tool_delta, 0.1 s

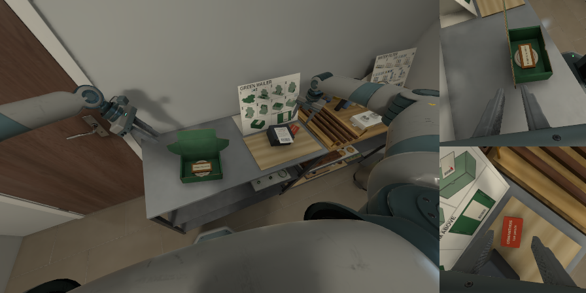R 484 626 647, 9 99 10, 74 0 -67, 72. L -286 512 412, 53 85 4, 12 -3 -99, 32. Base. Head -14 54. Camera 735, 0 81 58, 100 0 0

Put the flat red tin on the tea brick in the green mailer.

R495500558500500499500 L500500500
